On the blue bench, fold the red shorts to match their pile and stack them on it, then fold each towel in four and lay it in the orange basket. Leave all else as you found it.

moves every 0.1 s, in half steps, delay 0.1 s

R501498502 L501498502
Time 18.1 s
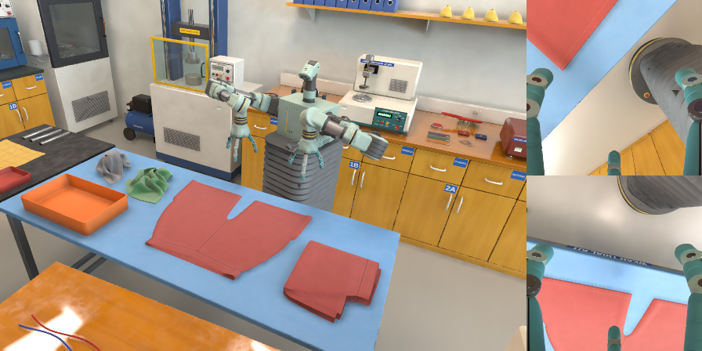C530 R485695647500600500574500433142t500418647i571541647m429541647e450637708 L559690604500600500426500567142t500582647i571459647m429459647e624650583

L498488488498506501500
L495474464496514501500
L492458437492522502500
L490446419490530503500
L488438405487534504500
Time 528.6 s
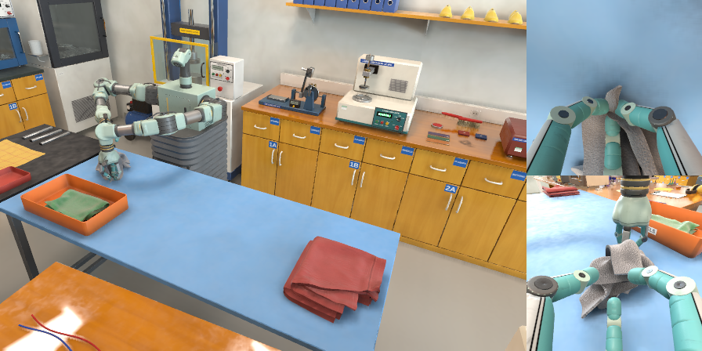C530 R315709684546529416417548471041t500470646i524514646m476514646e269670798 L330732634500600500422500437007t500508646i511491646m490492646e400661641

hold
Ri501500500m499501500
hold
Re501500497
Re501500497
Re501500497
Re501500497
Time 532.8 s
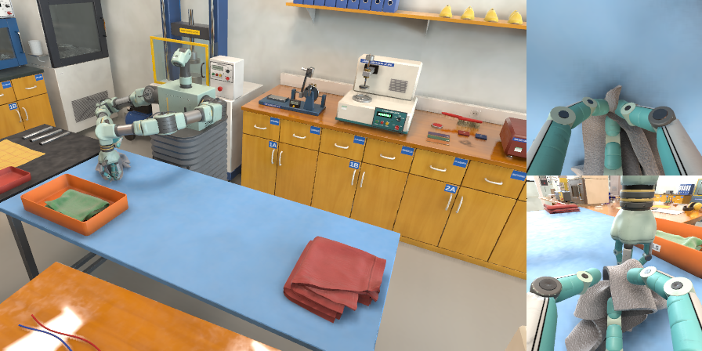C530 R322710670547517414420549466035t500474647i522513647m478513646e272699788 L330732634500600500422500437007t500507646i510491646m490492646e400661641

R497492472
R499494479
hold
hold
hold
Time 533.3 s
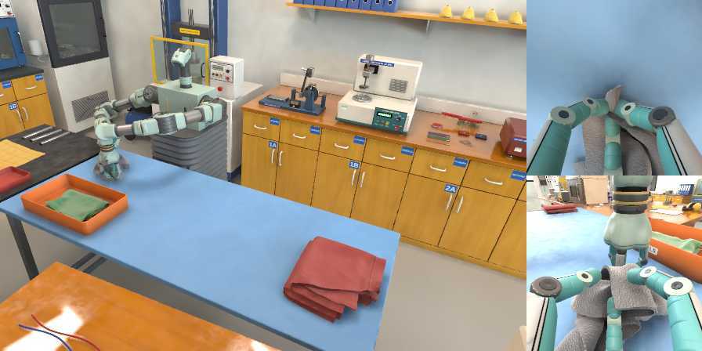C530 R321710665547517414420549466035t500474647i522513647m478513646e272702783 L330732634500600500422500437007t500507646i510491646m490492646e400661641

hold
hold
hold
R504496499
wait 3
R506494500t500502500i499499500m501499500
R508492498t500505499i494496498m506496498
R508490498t500503500i497498500m503498500
R505490496t500509496i489493495m511494495
R503492495t500519491i478487487m522488487
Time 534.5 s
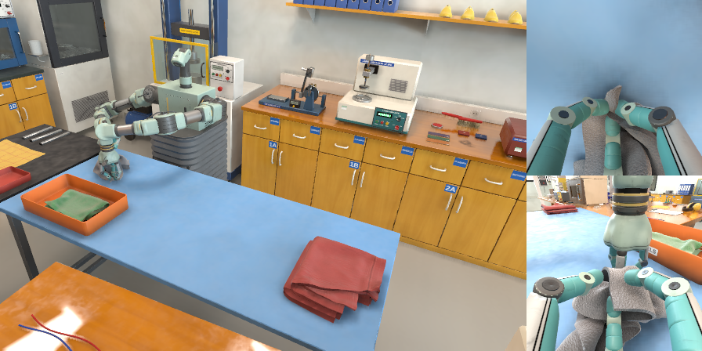C530 R322709665547517414420549466028t500478646i518510646m481511646e272703782 L330732634500600500422500437007t500507646i510491646m490492646e400661641

R500494494t500499501i502501501m498501501
R498498492
R495498491t500488506i512509507m488509507
R494498489t500495502i506505503m494504503
R491498486t500499500i502502501m499501501
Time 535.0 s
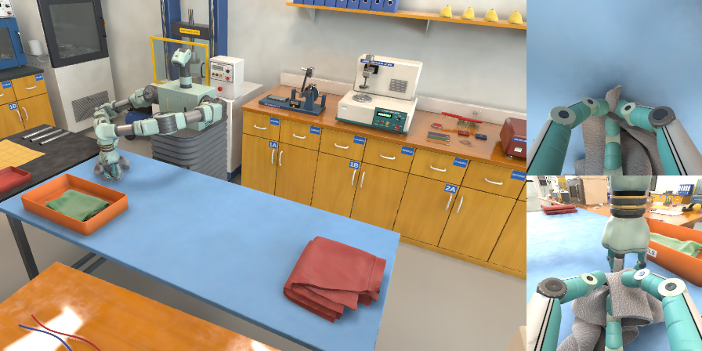C530 R321709663547517414420549466025t500479647i517510646m482510646e272703781 L330732634500600500422500437007t500508646i510491646m490492646e400661641

R489500485i500500499
R486500483
hold
R496498493
hold
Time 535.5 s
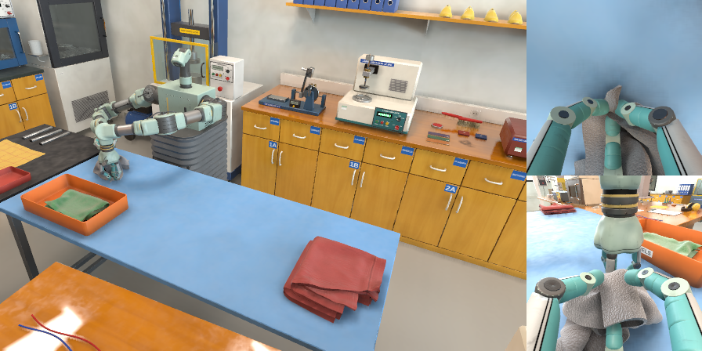C530 R318709660547517414420549466028t500478647i519511646m481511647e272704779 L330732634500600500422500437007t500508646i510491646m490492646e400661641

hold
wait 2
Rt500504500i497498500m504498500
Rt500505500i496498500m505497500
Rt500505500
Rt500505500i496498500m505497499
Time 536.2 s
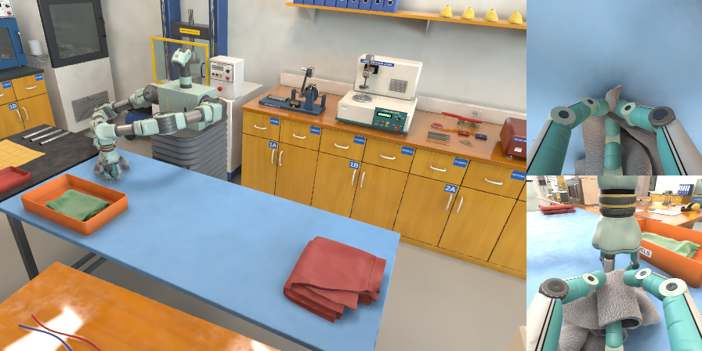C530 R318709660547517414420549466021t500482647i517510646m484509647e272704779 L330732634500600500422500437007t500508646i510491646m490492646e400661641

Rt500505500i496498500m505497499
Rt500505500i496498500m505497500
Rt500505500i496497500m504498500
R502498499t500505500i496497500m504498500
Rt500505500i496497500m505497500
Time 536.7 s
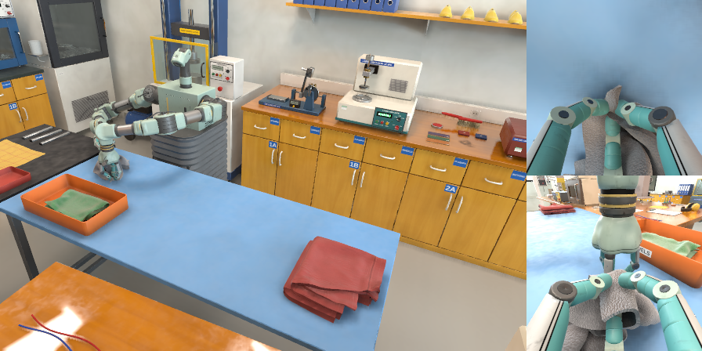C530 R318709660547517414420549466009t500489647i512507647m490506647e272704779 L330732634500600500422500437007t500508646i510491646m490492646e400661641

Rt500506500i495498500
R504498501t500507499i494497499m506496499
Rt500508498i493497499m502498498
Rt500504498i493497499
Ri492497498
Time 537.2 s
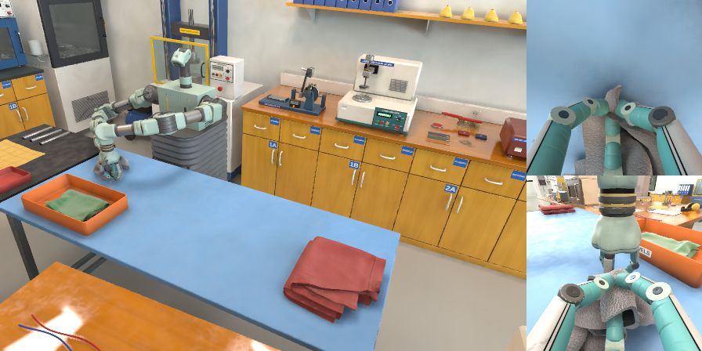C530 R318709660547517414420549466004t500493648i508504648m490508649e272704779 L330732634500600500422500437007t500508646i510491646m490492646e400661641

Ri493497499
Rt500510495i489495493m512491493
Rt500522487i475486480m528483480
Rt500532477i465480463m539477464
Rt500534474i462479458m541476459
Rt500533474
hold
R503498501
hold
R503500501
hold
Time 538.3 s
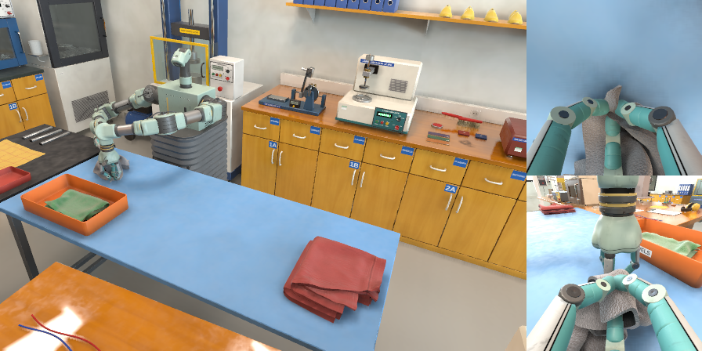C530 R318710660547517414420549466000t500495647i506503647m491507648e272704779 L330732634500600500422500437007t500508646i510491646m490492646e400661641

hold
hold
R504498499
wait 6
R503488503506500500500 L502492499
R503476503514502498500 L501480497
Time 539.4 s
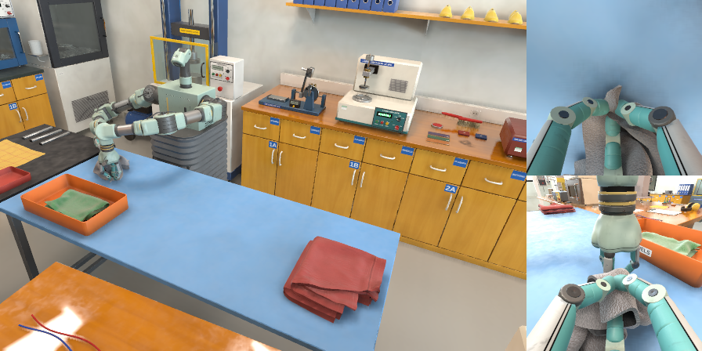C530 R318710660547517414420549466000t500495647i506503647m491507648e272704779 L330732634500600500422500437007t500508646i510491646m490492646e400661641

R503466503520504498500 L502466493
R503460503524506496500e484464482 L501458491
R501458504526506496500i462479459 L503452491
R501456504526506496500 L503450489
R503456503528506495500 L503450489500498500500
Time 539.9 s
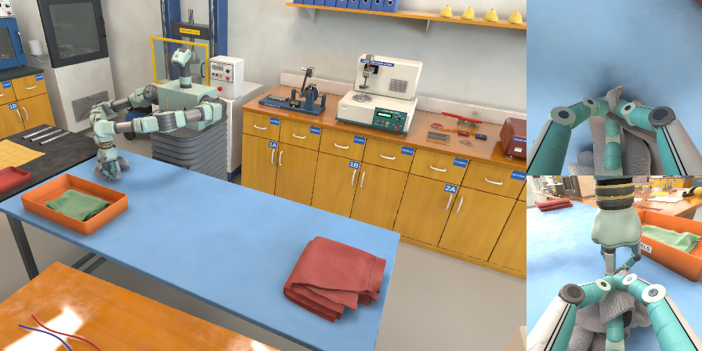C530 R318705660546526415420554474000t500495647i506503647m490507648e269699777 L330727633500600500422500437007t500508646i510491646m490492646e400658641

R504454505528506495500 L503450489
R506452504530508494500 L504448488
R506450506530508494500 L504446488
R508450506531512492500 L506446487
R508448506530514490500 L506444485498500501500
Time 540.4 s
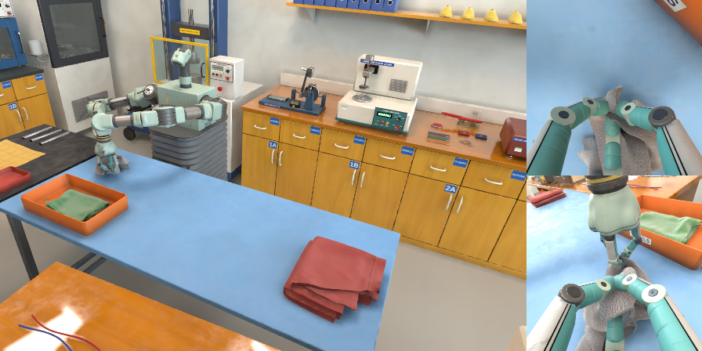C530 R318697661543541419421561489000t500495647i505502647m490507648e267693771 L330717630500600500423500436007t500508646i510491646m490492646e400652642

R510448505532520488500 L508446485496498501500
R515446506533524485500 L508444485
R519446506532528483500 L510446484495498504500
R524444509534530481500 L509444482495498504500
R528444508534532481500 L509444482495498504500
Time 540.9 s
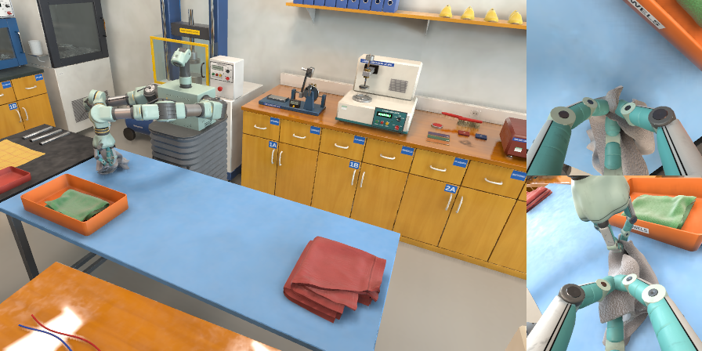C530 R319688662537554425427567512000t500495647i505502647m491507648e265686761 L331707627499600498423498436007t500508646i510491646m490492646e401646643

R532444507534532481500 L511444482495498504500
R534444508536532480500 L513444481495498504500
R536442507536534480500 L515444482495498504500
R540440506537534479500m539476460 L517440482493498504500
R542438505536534480500 L518438486492498502500
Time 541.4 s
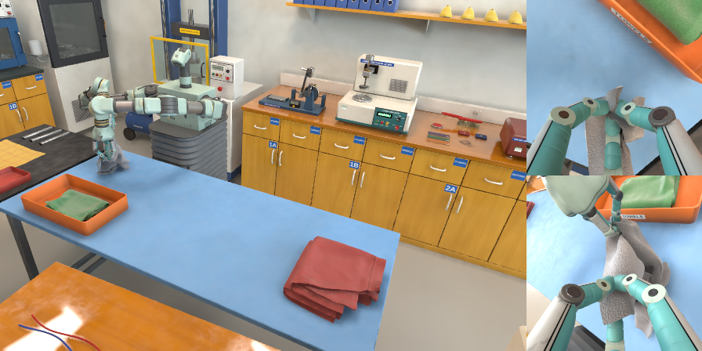C530 R324678664530566431442570542000t500495647i505503647m491507648e265676746 L332697623497600495424494435007t500508646i510491646m490492646e403639644

R543438503534534481500 L521436487492498502500
R543438503529534480500 L522436491492498502500
R547438502525536481500 L526434489493498504500
R551436500519536481500 L528430489491498505500
R556434497517538482500 L532428488489498506500
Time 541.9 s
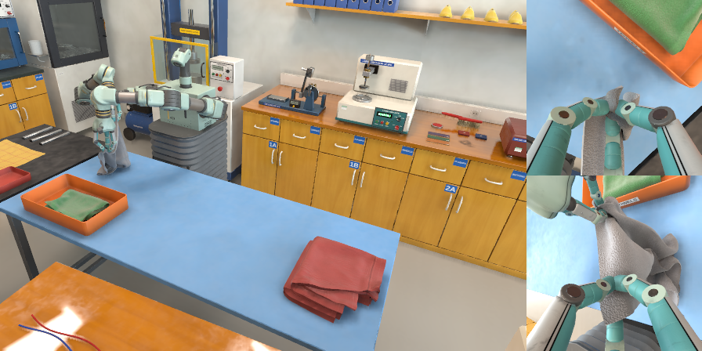C530 R332667664525577441465564568000t500495647i505503647m491507648e270661731 L336685620495599490425490434007t500508646i510491646m490492646e407632645

R558436496513536483500 L530428490489498506500
R545452496511526488500 L525446492
hold
R513488500501506497500
L503496501
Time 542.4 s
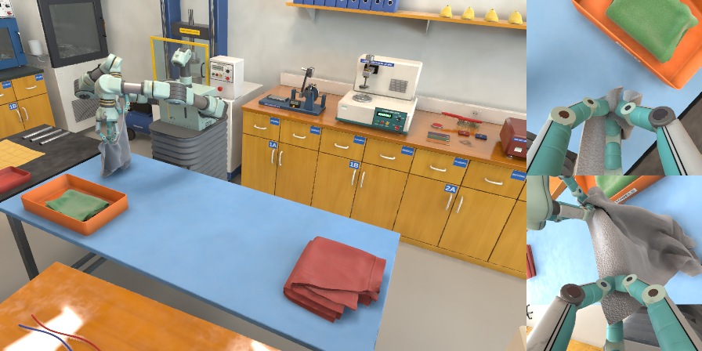C530 R341657664521580443486560579000t500495647i505503647m491506647e276649721 L340674618492598484427484434007t500508646i510491646m490492646e413625645

hold
hold
hold
hold
hold
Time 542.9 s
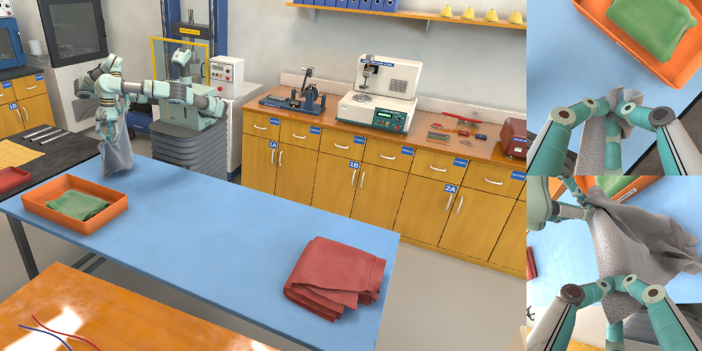C530 R341657663520579443487560579000t500495647i505503647m491506647e277649720 L340673618492598484427484434007t500508646i510491646m490492646e413625645

hold
hold
hold
hold
hold
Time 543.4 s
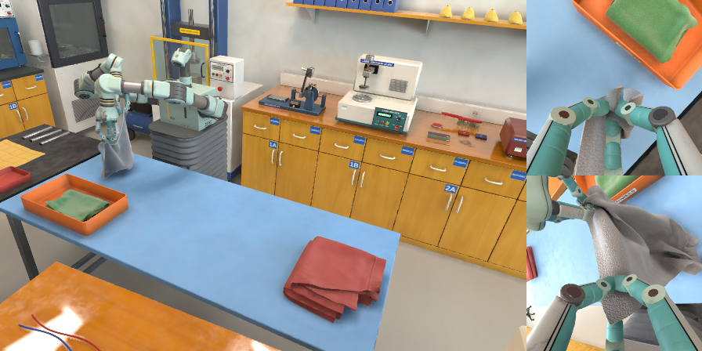C530 R341657663520579443487560579000t500495647i505503647m491506647e277649721 L340673618492598484427484434007t500508646i510491646m490492646e413625645

hold
hold
hold
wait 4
R504494501502502499500 L504494501
R514484498503506497500 L510482499499500503500
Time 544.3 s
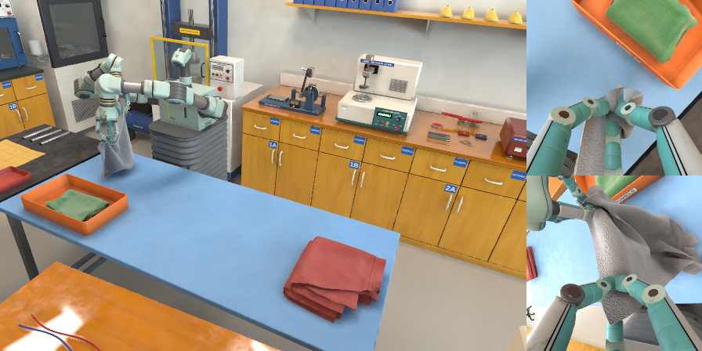C530 R341657663520579443487560579000t500495647i505503647m491506647e277649721 L340673618492598484427484434007t500508646i510491646m490492646e413625645

R528472495506512494500 L518468496497500503500
R540460493508518491500 L525454494495498504500
R549454490509524489500 L529446491493498504500
R555448488508526487500 L530442490491498505500
R557446488510528486500 L532440489491498505500
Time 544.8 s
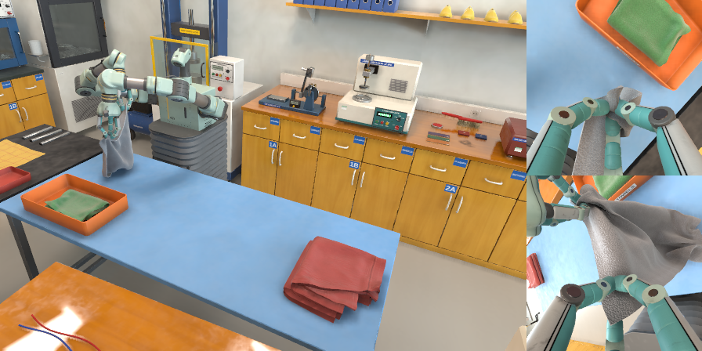C530 R346651662519581444498557582000t500496646i505503647m491506647e281644716 L343667617491598482427481434007t500508646i510491646m490492646e416622646

R561444486510530486500 L536436488491498505500
R565444485512532486500 L540434487491498505500
R568442484511532484500 L544432486491498505500
R570442483511532484500 L546432485491498505500
R574442482510532484500 L545432483491500505500
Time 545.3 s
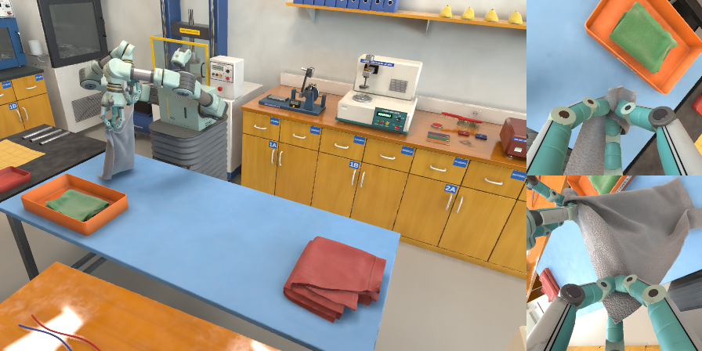C530 R357641659516583447520550584000t500496646i505503647m491506647e292632708 L350655614488596476429474434007t500508646i510491646m490492646e422615647

R576442481510532484500 L547434483491500505500
R578442481506532485500e581454465 L549434482491500505500e533482506
R578444481503530484500 L553434483491498505500e535482505
R578446481499530485500 L553436483e536484507
R580446480499528485500 L555438482492500502500
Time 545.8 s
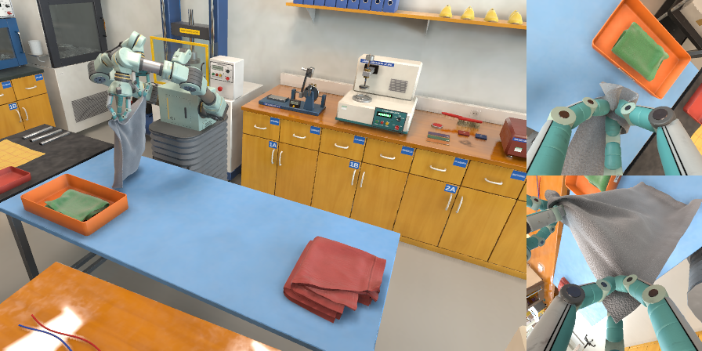C530 R372631655514584448542542580000t500496646i505503647m491506647e308621702 L359643610485594470430468436007t500508646i510491646m490492645e430610649

R578448481498528486500 L556440484492500502500
R578450481498526486500 L556442484492500502500
R576452481498526488500 L556444484493500504500
R576454481500526487500 L554448485492500502500
R572458483500524487500 L552452485492500502500
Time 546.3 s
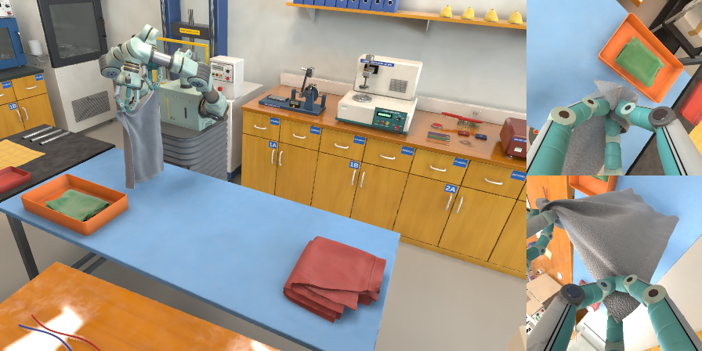C530 R387621650511583445560538570000t500496646i505503647m491506647e324613698 L369631606483593466431464437007t500508646i510491646m490492645e438605651

R568460482498522488500 L550456486492500502500
R564464483499520490500 L548460486
R556466486499518490500 L542464488494500502500
R542476493 L529474493
hold
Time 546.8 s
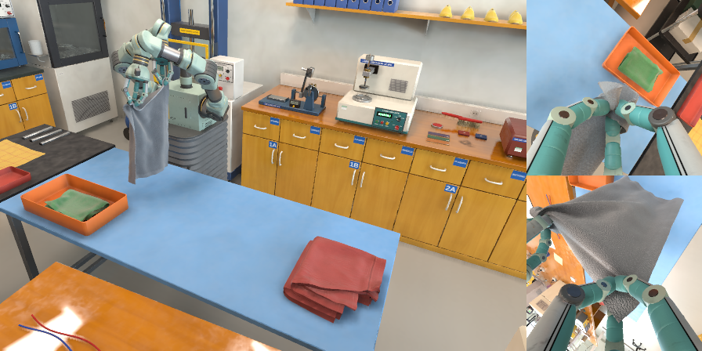C530 R399615646509582444572533561000t500496646i505503647m491506647e339607698 L379623603481591463431461439007t500508646i510491646m490492645e446602653

R508492504499502498500
hold
hold
hold
hold
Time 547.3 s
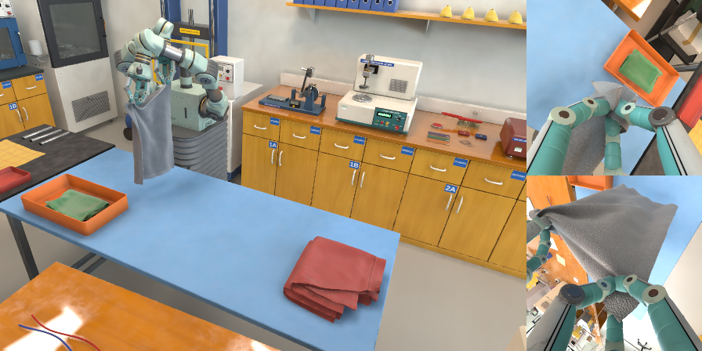C530 R401614646509582444574533559000t500496646i505503647m491506647e343606699 L380622603481591463431460439007t500508646i510491646m490492645e447602653

hold
hold
hold
hold
hold
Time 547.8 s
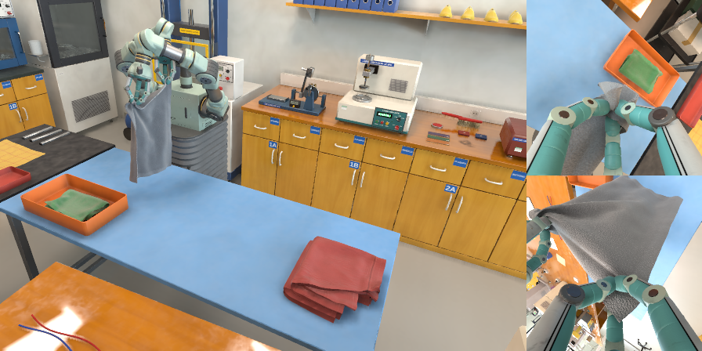C530 R401614646509582444574533559000t500496646i505503647m491506647e343606699 L381622603481591463432460439007t500508646i510491646m490492645e447602653

hold
hold
hold
hold
hold
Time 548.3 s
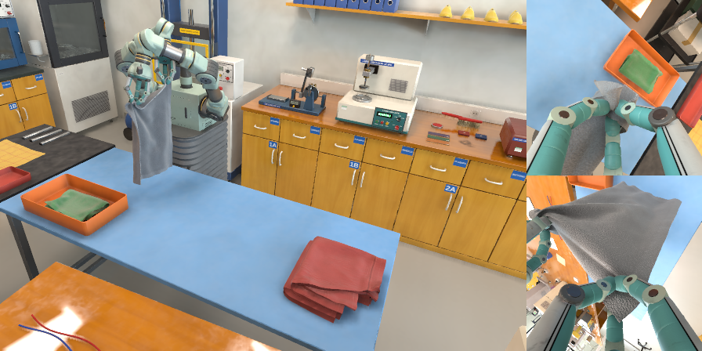C530 R401614646509582444574533559000t500496646i505503647m491506647e343606699 L381622603481591463432460439007t500508646i510491646m490492645e447602653

hold
hold
hold
hold
hold
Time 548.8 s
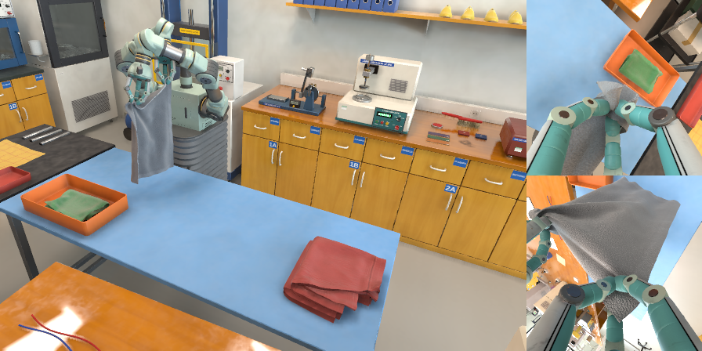C530 R401614646509582444574533559000t500496646i505503647m491506647e343606699 L381622603481591463432460439007t500508646i510491646m490492645e447602653

hold
hold
hold
hold
hold
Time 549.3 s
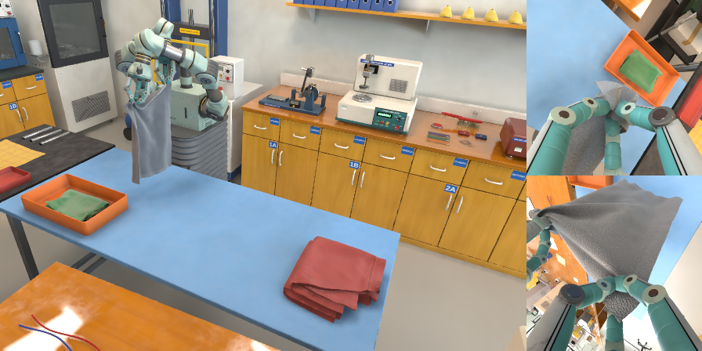C530 R401614646509582444574533559000t500496646i505503647m491506647e343606699 L381622603481591463432460439007t500508646i510491646m490492645e447602653

hold
hold
hold
hold
hold
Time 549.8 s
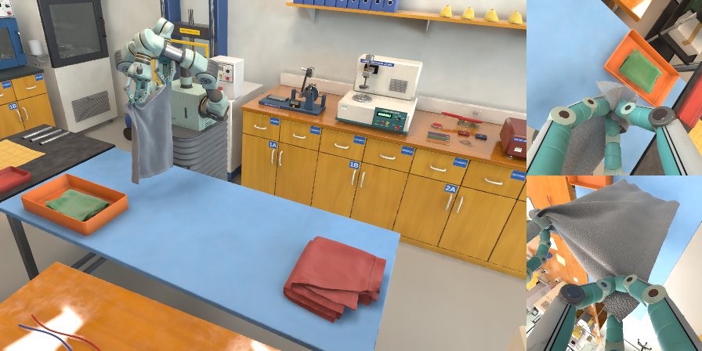C530 R401614646509582444574533559000t500496646i505503647m491506647e343606699 L381622603481591463432460439007t500508646i510491646m490492645e447602653

hold
hold
hold
hold
hold
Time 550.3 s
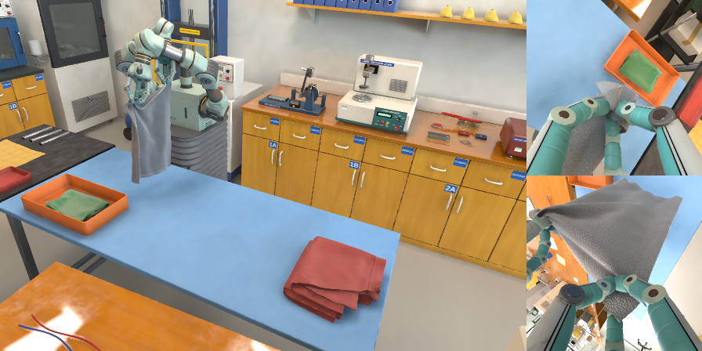C530 R401614646509582444574533559000t500496646i505503647m491506647e343606699 L381622603481591463432460439007t500508646i510491646m490492645e447602653

hold
hold
hold
hold
hold
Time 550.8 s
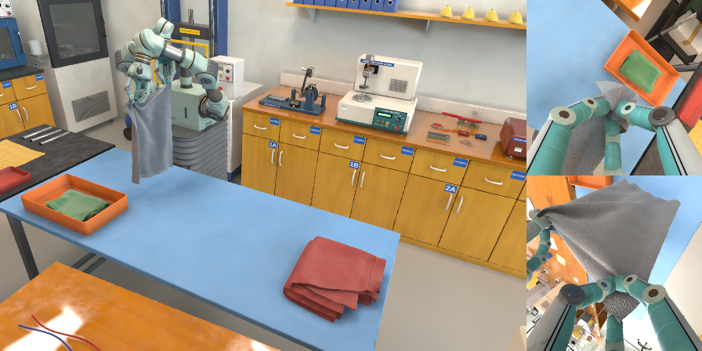C530 R401614646509582444574533559000t500496646i505503647m491506647e343606699 L381622603481591463432460439007t500508646i510491646m490492645e447602653

hold
R494512508501502497500 L494514506
R491528511503504497500 L491530511502498499500
R485542513504508494500 L486544515504498499500
R482548516504508494500 L480550517505498496500
R476546518504508494500 L476548518505500496500
R473542521505508496500 L471544520508500498500
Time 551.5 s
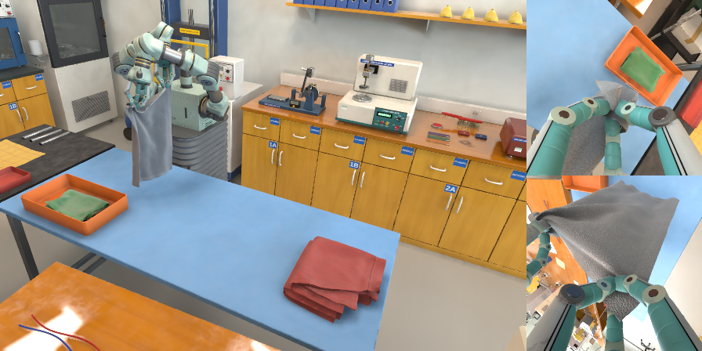C530 R400619647508583445577530557000t500496646i505503647m491506647e340609696 L379628604482591464432462438007t500508646i510491646m490492645e448603651

R466536526506506498500 L464540524508500499500
R461534528507504502500 L457536529509502501500
R452532533506502504500e447508511 L451534531509502501500
R444530535506502504500e440506517 L444530533509502503500
R438526537506502504500e437506521 L438528535509502503500
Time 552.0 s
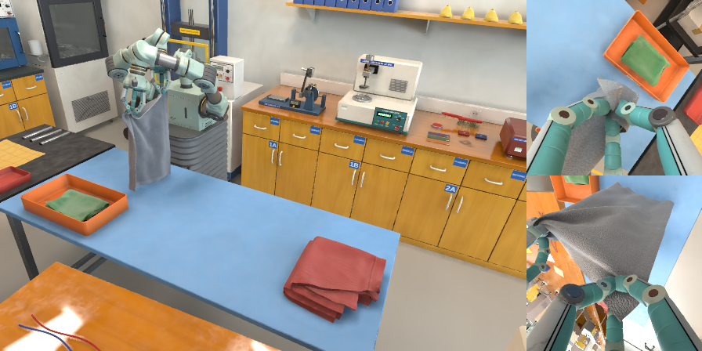C530 R394627651507585447579528555000t500496646i505503647m491506647e332613695 L373636608482593469431466436007t500508646i510491646m490492645e445606649

R437526538506500504500e439512518 L434526536509500503500
R435524538506500506500e440514517 L433526534509500503500
R436526536506500506500 L433526534509500503500
R434524536507502508500 L433524534508502504500
R434524536507502508500 L433524534508502504500
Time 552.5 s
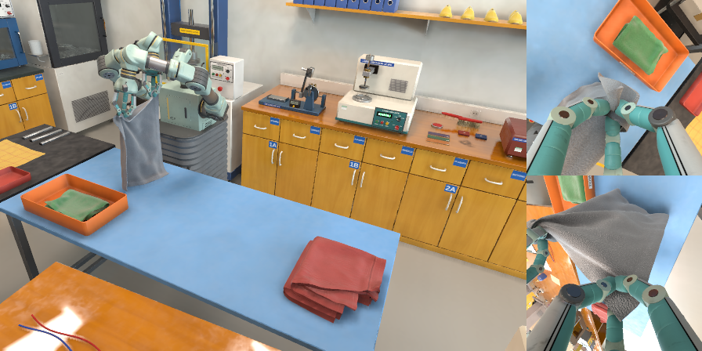C530 R381632657503586450578529555000t500496646i505504647m491506647e320614699 L361641615481595475431469434007t500508646i510491646m490492646e436609648

R432522537507502508500 L432522537506502504500
R432522537507502508500 L430524538506502504500
R432522537509502508500 L430524536506500504500
R432524537509502508500 L430524536506500506500
R432526537508502506500 L431526535506502506500
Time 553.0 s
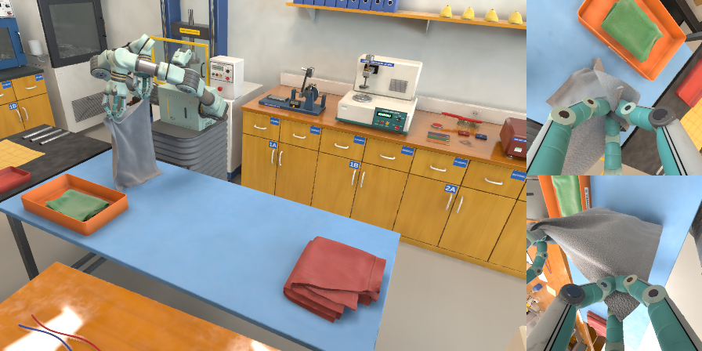C530 R368637664498589453577531556000t500496646i505504647m491506647e309616705 L347646621478595480431470434007t500508646i510491646m490492646e425612649

R434528536506502506500 L433528534506502506500
R434528536506502506500 L436530536506502506500
R436530536506502506500 L433532534506502506500
R436532536508502506500 L436532536506500506500
R438534535508502504500 L435534534504500507500
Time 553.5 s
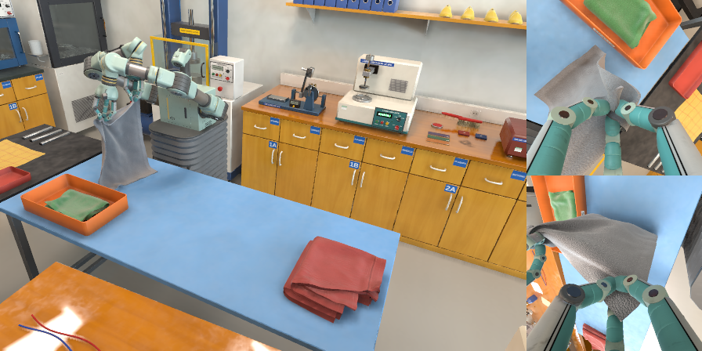C530 R355643670494590457577531556000t500496646i505504647m491506647e298620712 L334652628474595484432471433006t500508646i510491646m490492646e415616650

R437534533508502504500e448534534 L437534533504500507500
R439534533508502504500e450536533 L439536533504502507500
R441534532508502506500 L441536532504502507500
R443536531 L443538531504502507500
R445536531508500504500 L446538528504500507500
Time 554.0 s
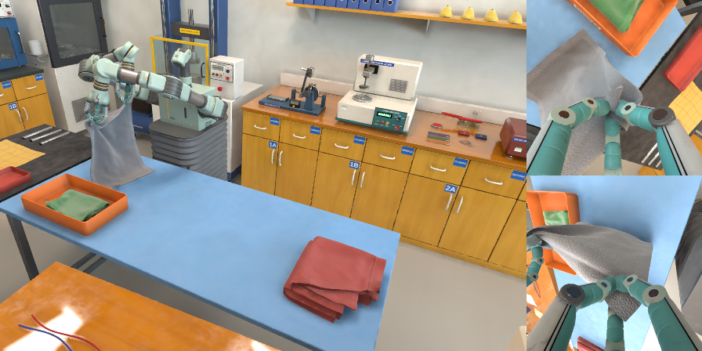C530 R342650676491592462577531557000t500496646i505504647m492506647e288626719 L321659634471595487432470433006t500508646i510491646m490492646e406622652

R447538530508500504500 L448538528505500509500
R450538529 L450538527
R452538528507500502500 L450538527502502508500
R454536528507500502500 L454538526502502508500
R454536526507502502500 L454538526502502508500
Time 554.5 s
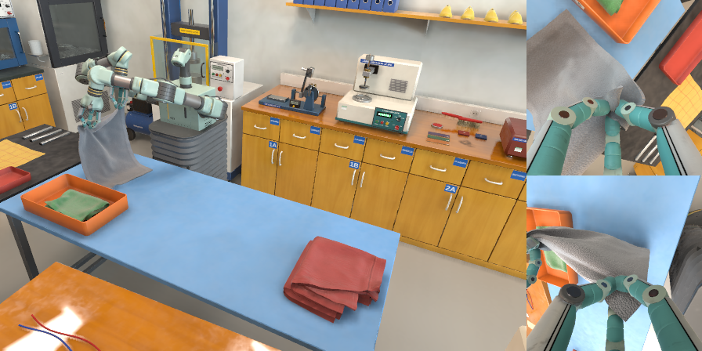C530 R331658682489593466576530558000t500496646i505504647m492506647e279632727 L310667639467594490434469432006t500508646i510491645m490492646e398628654

R457536524505502503500 L457536524502500508500
R459536522505502503500 L459536522502500508500
R461536523505500503500 L463534521
R463534523505500503500 L464536520502500506500
R467532521505500503500 L466532519502500506500
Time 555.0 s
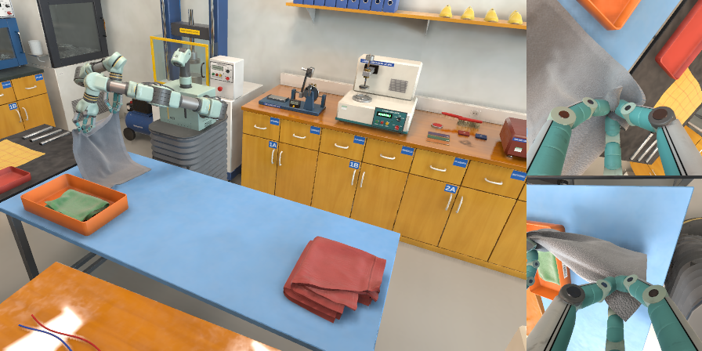C530 R322666686488594469576529558000t500496646i505504647m492506647e273638735 L301675644463592492434468432006t500508646i510491645m490492646e392634656

R470530518 L470532518502500506500
R481520513 L479522513
R490510508
hold
hold
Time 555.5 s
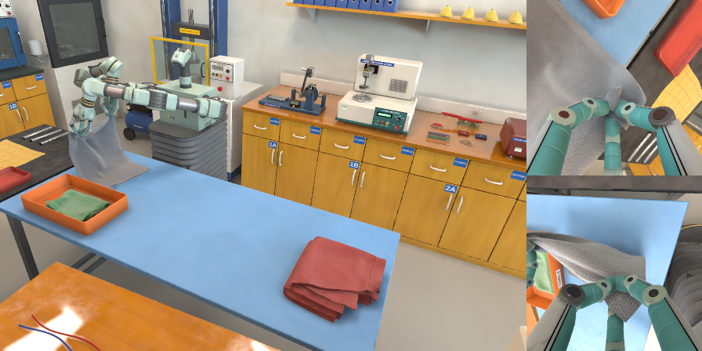C530 R316672689487595471576528559000t500496646i505504647m492506647e270642741 L294681647460592493435467432006t500508646i510491645m490492646e388638658

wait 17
Rt500531476
hold
hold
hold
hold
hold
hold
hold
R500510506502500499500 L500508506500502500500
R496522512502502499500 L494520513
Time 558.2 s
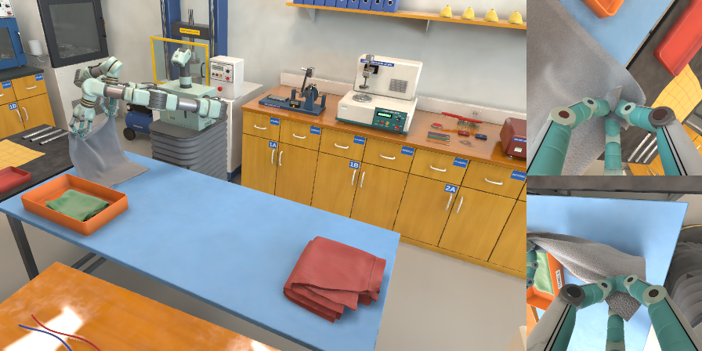C530 R316672689487595471576528559000t500497646i505504647m492507647e270642741 L294681647460591493435466432006t500508646i510491645m490492646e388638658

R495534516502504499500 L491532518
R493538517502504499500 L490536520499502498500
R497540516502504499500 L492536520499504498500
R500540513501504497500 L495536518499504498500
R501538510501504497500 L498536513499504498500
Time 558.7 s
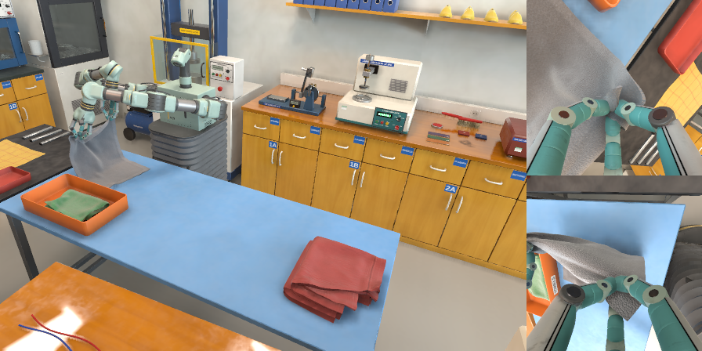C530 R314678692486595473577527557000t500497646i505504647m492507647e268647743 L292686649461592494434467433006t500508646i510491645m490492646e386641658

R504538507503506497500 L501534510499504496500
R506534504 L504532505498502494500
R510532499502504499500 L507528502498502492500
R518528492502504499500 L513524496495502491500
R529526484 L520520491494502489500
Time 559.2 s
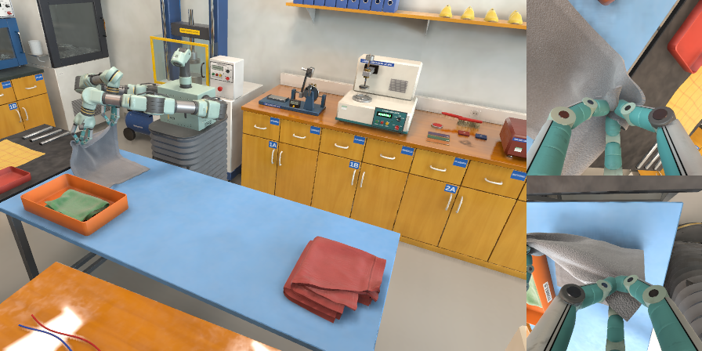C530 R314686693487596474579525555000t500497646i505504647m492507647e267652743 L292693651464593494431469434006t500508646i509491645m490492646e384645659

R541522478503504501500 L529520484492502490500
R550522471 L534518481492502490500
R555520467503502501500 L539518477492502490500
R556522467503502501500 L541518476492500488500
R555524467502504499500 L539520477492500488500
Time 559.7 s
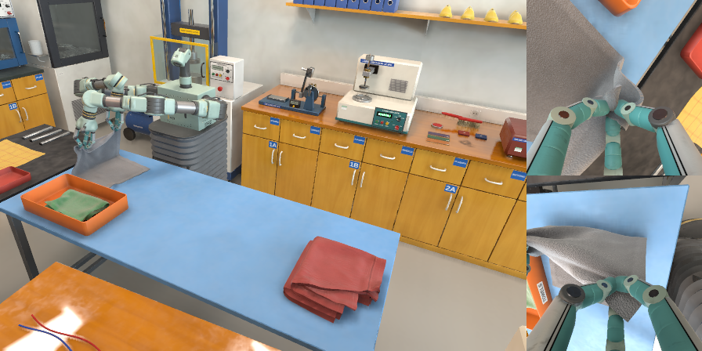C530 R321691688486596476580525554000t500497646i505504647m492507647e270654733 L296698648470595490428471437006t500507646i509491645m489492646e385645658

R553526470502504499500 L537520479491500486500
R550528471502504499500 L537522479491500486500
R548530472 L537524477489500485500
R547532470502502499500 L537526477489500485500
R550532471502502499500 L537526477489500485500
